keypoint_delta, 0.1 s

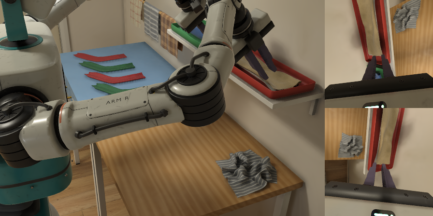R 277 394 885, 56 78 30, 72 -63 30, 19. L 188 395 1096, 60 77 20, -71 63 -30, 19. Base. Camera 1554, 0 50 87, 100 0 0

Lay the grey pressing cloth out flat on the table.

R487484494500500500500500500 L487483495 B500500500
